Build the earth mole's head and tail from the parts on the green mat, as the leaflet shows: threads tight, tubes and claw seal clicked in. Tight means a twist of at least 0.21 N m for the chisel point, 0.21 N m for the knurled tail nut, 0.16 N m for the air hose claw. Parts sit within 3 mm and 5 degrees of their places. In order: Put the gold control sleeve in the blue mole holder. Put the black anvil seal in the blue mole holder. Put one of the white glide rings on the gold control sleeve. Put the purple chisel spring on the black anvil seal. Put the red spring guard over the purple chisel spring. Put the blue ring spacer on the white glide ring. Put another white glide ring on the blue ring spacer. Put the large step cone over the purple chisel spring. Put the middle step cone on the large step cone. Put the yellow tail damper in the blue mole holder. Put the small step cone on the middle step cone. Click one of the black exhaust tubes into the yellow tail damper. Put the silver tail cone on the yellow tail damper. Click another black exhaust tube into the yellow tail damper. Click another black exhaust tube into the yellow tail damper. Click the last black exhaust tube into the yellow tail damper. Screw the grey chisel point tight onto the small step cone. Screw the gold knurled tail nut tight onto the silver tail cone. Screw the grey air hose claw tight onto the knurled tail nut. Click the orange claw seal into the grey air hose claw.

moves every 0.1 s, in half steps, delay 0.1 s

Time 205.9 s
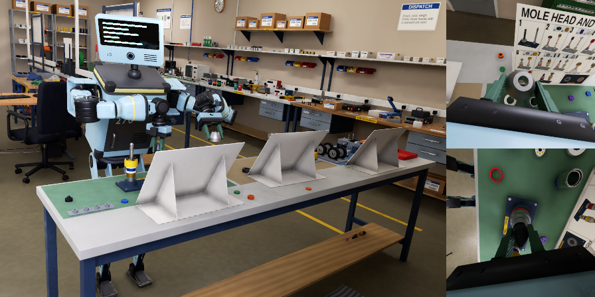C515 R433619659500600500584500446028e366569622 L499598661532573440412500453057e512585759

R498500497500612500500
R498500497499612498500
R498500497499610498500
R496500497502610499500e496496497
R496500497502612499500
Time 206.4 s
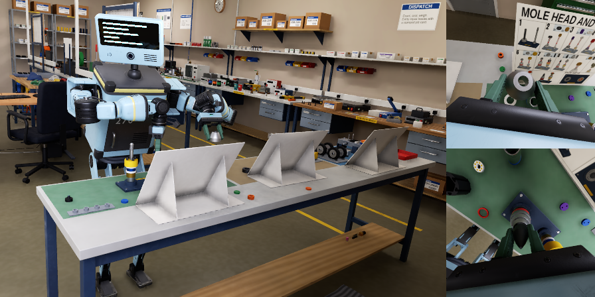C515 R433619659500600500498500400028e366570622 L499598661532573440412500453057e512585759

R496500497500608500500
R497500499500608500500
R497500499500610500500
R497500499502612499500
R497500499502610499500
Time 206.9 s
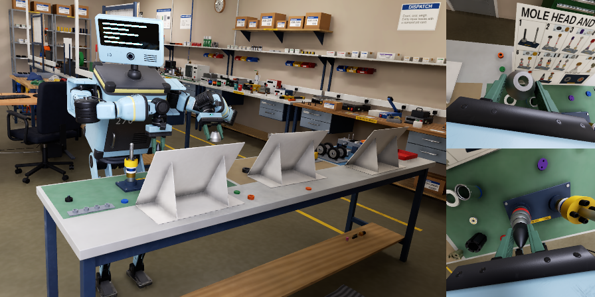C515 R433619659500600500413499450028e366570622 L499598661532573440412500453057e512585758

R497500499502610499500
R499500498502610499500e497496499
R499500498500610500500
R499500498500604500500
R499500498499564498500
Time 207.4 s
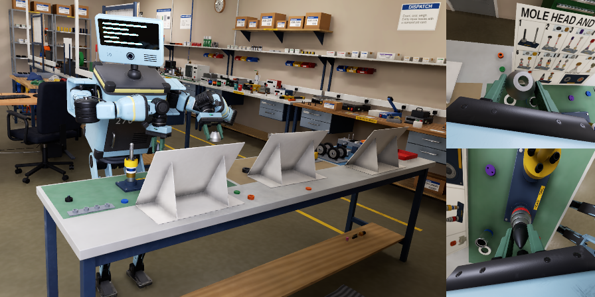C515 R433619659499600500413500549028e366570622 L499598661532573440412500453057e512585758

R499500498499522498500
hold
hold
R499500498500500500510
R499500498500500500508
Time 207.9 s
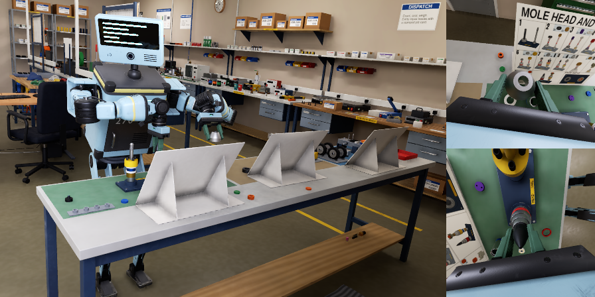C515 R433619659499600500430500571028e366570622 L499598661532573440412500453057e512585759

hold
hold
R501500502499476498500
R501500502499432498500
R500500500500402500500
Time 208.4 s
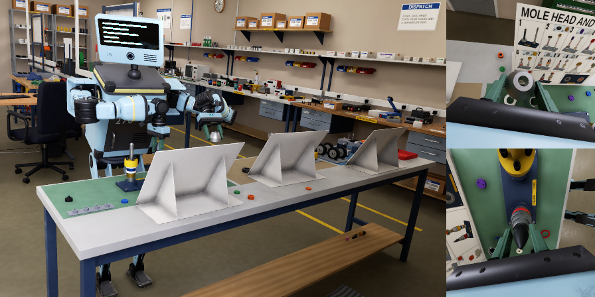C515 R433620658500600500415500553036e365570622 L499598661532573440412500453057e512585759

R500500500500392500500
R500500500498392501500
R500500500498392501500
R500500500500392500500
R498500501500392500500
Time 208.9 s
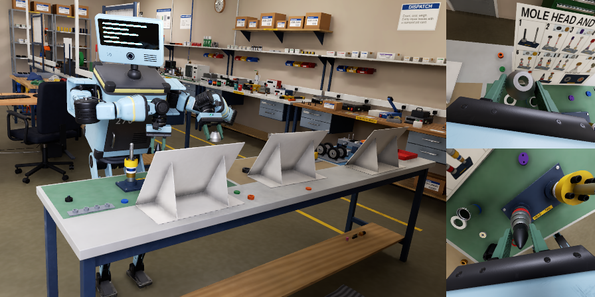C515 R433620658500600500410500456036e365571622 L499598661532573440412500453057e512585759

R498500501500392500500
R500500500498392501500e500492500
R500500500498392501500
R500500500500392500500
R500500500500392500500
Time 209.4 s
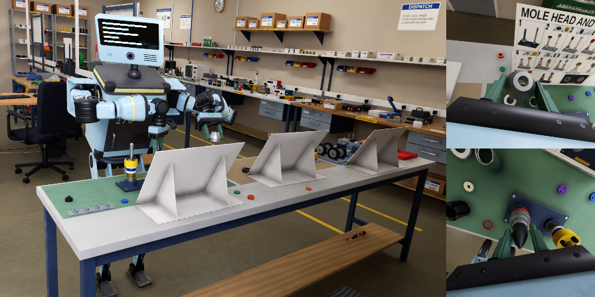C515 R433620658499600500492500400036e366570622 L499598661532573440412500453057e512585759

R500500500500392500500
R500500500500392500500
R500500500500392500500
R500500500500392500500
R500500500500390500500
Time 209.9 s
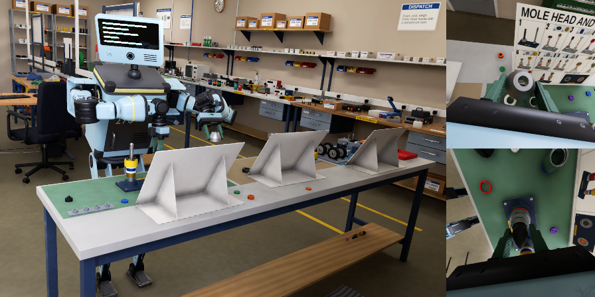C515 R433620658500600500574500433036e365570622 L499598661532573440412500453057e512585759

R500500500500392500500
R500500500500394500500
R498500501498392501500
R498500501498392501500e499492498
R500500500500392500500
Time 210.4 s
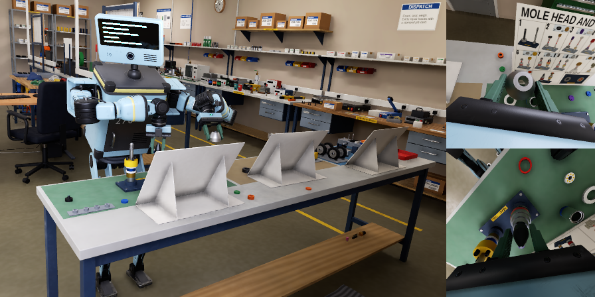C515 R433620658500600500593501538036e366570622 L499598661532573440412500453057e512585759

R500500500500392500500
R500498500500416500500
R500500500500460500500
R500500500
hold
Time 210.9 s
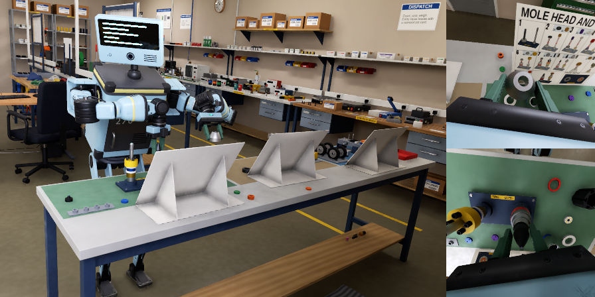C515 R433620658500600500556500583036e365570622 L499598661532573440412500453057e512585758

R500500500500500500464
hold
hold
hold
R497500499500526500500
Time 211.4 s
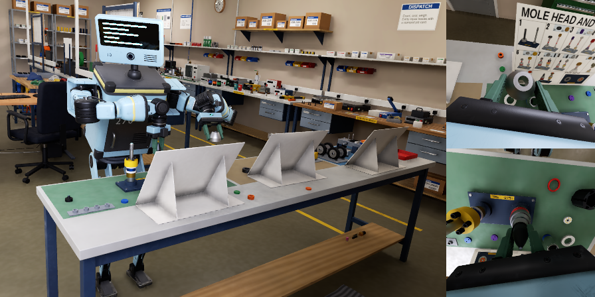C515 R433620659500600500555500583028e365570622 L499598661532573440412500453057e512585758

R497500499500568500500
R497500499500598500500
R497500499500608500500
R499500498500610500500e497496499
R499500498500610500500
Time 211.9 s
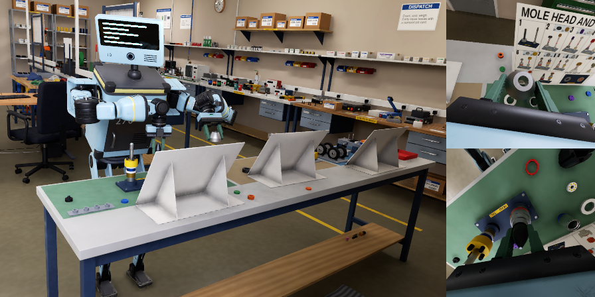C515 R433620659500600500599500514028e366570622 L499598661532573440412500453057e512585758

R499500498502610499500
R499500498502610499500
R499500498502608499500
R499500498500608500500
R499500498500608500500e500496500
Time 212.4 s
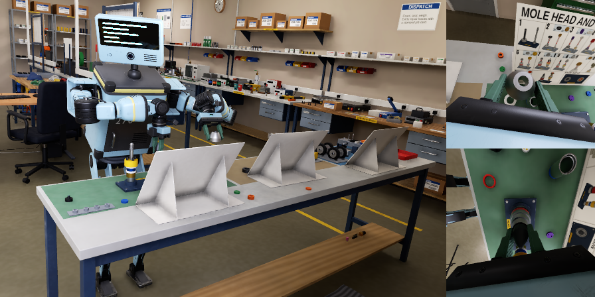C515 R433620659500600500571500429028e366570622 L499598661532573440412500453057e512585759

R499500498499610498500
R499500498500608500500
R499500498502608499500
R499500498499608498500
R499500498500608500500
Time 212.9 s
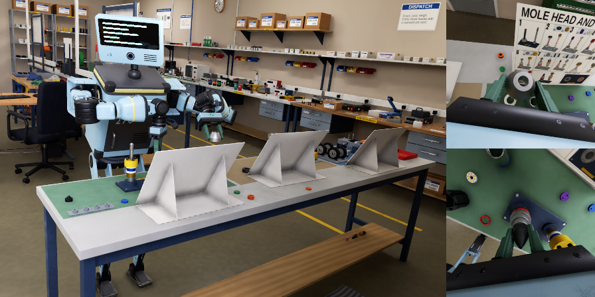C515 R433620659500600500467500406028e366571622 L499598661532573440412500453057e512585759

R501500497502608499500e496496497
R501500497499608498500
R498500497500610500500
R498500497502608499500
R498500497499606498500
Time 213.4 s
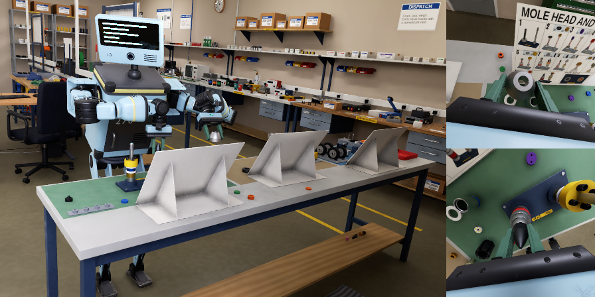C515 R433620659499600500402499480028e366570622 L499598661532573440412500453057e512585758

R498500497499610498500
R498500497501610497500
R498500497501608497500
R498500497499584498500e497494499
R498500497500542500500
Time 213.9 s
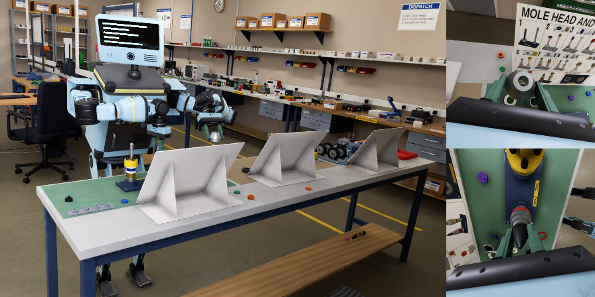C515 R433620659500600500423500564028e366571622 L499598661532573440412500453057e512585758

hold
hold
hold
R498500497500498500510
R498500497500498500509
hold
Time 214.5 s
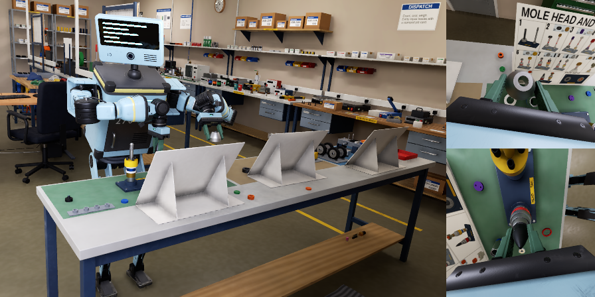C515 R433620659500600500430500572028e366571622 L499598661532573440412500453057e512585759

hold
R501500502499476498500
R501500502499432498500
R498500501498402501500
R498500501498394501500
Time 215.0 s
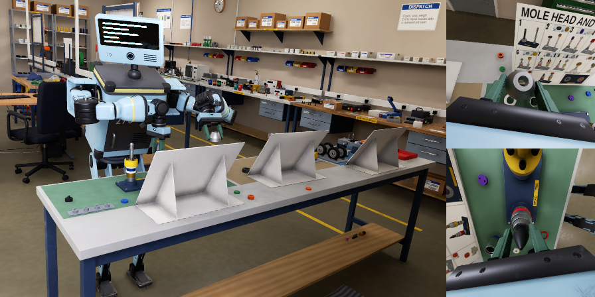C515 R433620658500600500415500553037e365571622 L499598661532573440412500453057e512585759

R500500500500392500500
R500500500500392500500
R500500500498392501500
R500500500498392501500
R500500500500392500500
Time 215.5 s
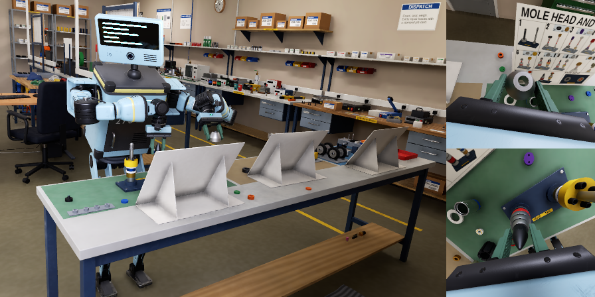C515 R433620658500600500415500447037e366571622 L499598661532573440412500453057e512585759

R500500500500392500500
R500500500500392500500
R500500500500392500500
R498500501500392500500e496492497
R498500501499392498500
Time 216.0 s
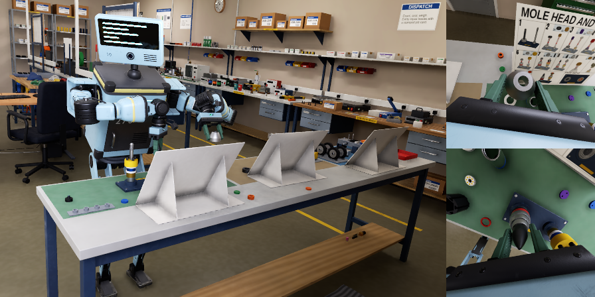C515 R433620658500600500501500400037e365570622 L499598661532573440412500453057e512585759

R500498500497390499500
R500500500498392501500
R500500500498392501500
R500500500500392500500
R500500500500390500500
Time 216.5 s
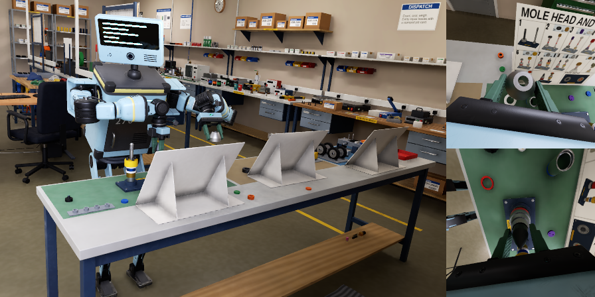C515 R433620658500600499586500449037e365570622 L499598661532573440412500453057e512585758

R500500500500392500500
R500500500498392501500
R500500500498394501500
R500500500498390501500
R498500501500390500500
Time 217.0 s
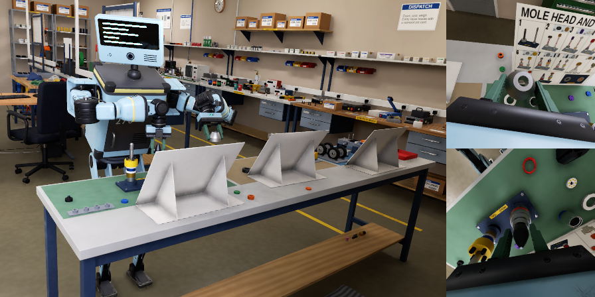C515 R433620658500600500593500538037e365570622 L499598661532573440412500453057e512585758

R498500501500418500500
R500500500500460500500
hold
hold
R500500500500500500463
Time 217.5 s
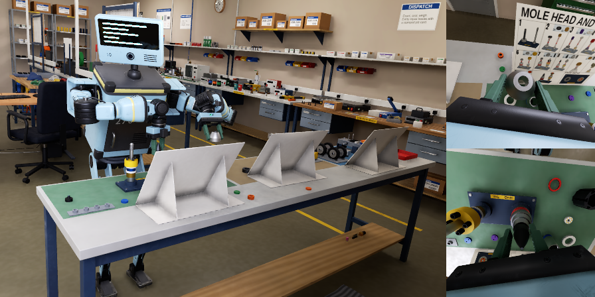C515 R433620658500600500555500583037e365571622 L499598661532573440412500453057e512585758

hold
hold
hold
R497500499500526500500e500492500
R497500499500570500500
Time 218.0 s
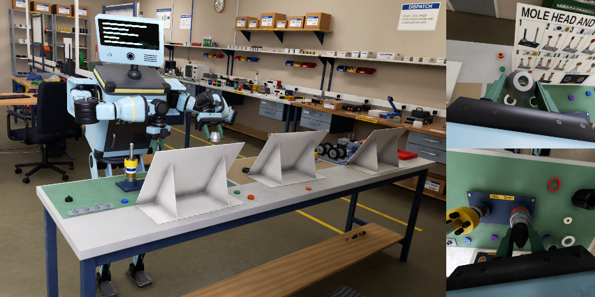C515 R433620659500600500557500582028e365570622 L499598661532573440412500453057e512585758

R497500499501598502500
R497500499501608502500
R497500499500610500500
R499500498500610500500
R499500498502610499500
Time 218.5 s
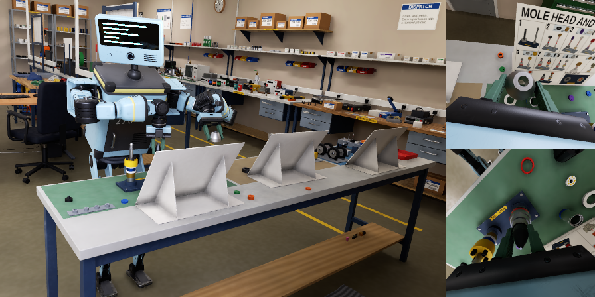C515 R433621659500600500599500514028e365570622 L499598661532573440412500453057e512585758

R499500498502608499500
R499500498502608499500e497496499
R499500498500610500500
R499500498500610500500
R499500498500610500500
